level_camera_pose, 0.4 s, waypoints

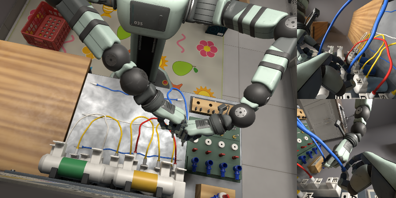R 133 602 162, 15 86 -48, 96 -25 -14, 2, tips 14 28 90, 16 48 92, 6 38 53, -8 36 46. L 178 681 154, -30 87 -40, 95 26 -16, 3, tips 15 -28 90, 17 -48 91, 5 -38 52, -8 -37 46. Base. Camera 956, 9 91 40, 100 -10 0
R533651290515586452596475486002t500500500i500500500m500500500r500500500 L545670289470587460595526484003t500500500i500500500m500500500r500500500 B500500500

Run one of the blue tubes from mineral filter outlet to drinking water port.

R531655282515587452596475485001t502507497i501492495m500500501 L544675280470587460595526484000t501494498i500506497m500501501 B501500500
